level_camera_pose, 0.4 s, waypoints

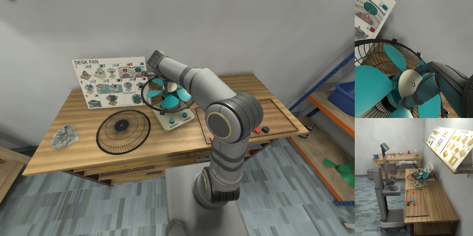R -43 401 510, 0 100 0, 34 0 94, 68, tips 12 0 105, 20 84 105, 5 77 106. Base. Head -9 53. Camera 607, 0 79 61, 100 0 0
R489600377500600500534500594068t500500500i500500500m500500500 B500500500 E500500

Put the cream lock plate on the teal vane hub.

R490600378500600500534500594076t500493499i500504499m500509500
